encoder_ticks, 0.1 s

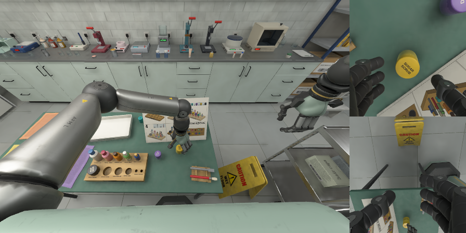R joints -7 123 5 115 -71 28 -57, 410 -469 356, 1 0 -100, -100 -1 -1, 36, tips 0 -28 145, 23 26 146, 0 26 146, -23 26 146. L joints 85 3 -109 90 -71 -5 42, 452 -41 94, 0 0 -100, 70 71 0, 69, tips 0 45 145, 23 -43 146, 0 -42 146, -23 -43 147. Torso joints 842. Base. Camera 132 -5 744, 64 -1 -77, -2 -100 0
1971,3448,2100,3360,1239,2363,1402,36,0,-28,145,23,26,146,0,26,146,-23,26,146,3020,2083,811,3074,1241,1991,2531,69,0,45,145,23,-43,146,0,-42,146,-23,-43,147,842,0,0,2048

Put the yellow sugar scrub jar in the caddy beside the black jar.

1971,3448,2100,3360,1239,2363,1402,36,0,-28,145,23,26,146,0,25,146,-23,25,146,3009,2078,804,3061,1249,1985,2523,70,0,45,145,23,-42,146,0,-43,146,-23,-43,147,842,0,0,2048
